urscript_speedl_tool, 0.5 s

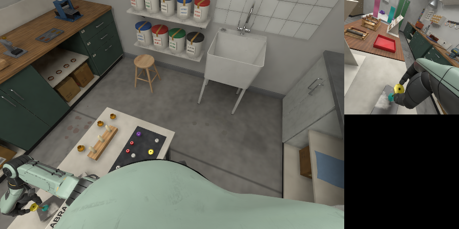R -651 827 44, 10 99 -12, -75 -1 -66, 16, tips 20 30 149, 20 79 150, 8 52 81, -13 50 71. Base. Camera 953, 0 83 56, 100 0 0

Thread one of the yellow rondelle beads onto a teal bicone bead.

speedl(in_tool([-0.013, 0.000, 0.080, 0.00, 0.00, 0.00]), a=5)
rq_move(253)
set_thumb([0.000, 0.000, 0.000])
set_index([0.000, 0.000, 0.000])
set_middle([0.000, 0.000, 0.000])
set_ring([0.000, 0.000, 0.000])
set_base([0.000, 0.000, 0.000])
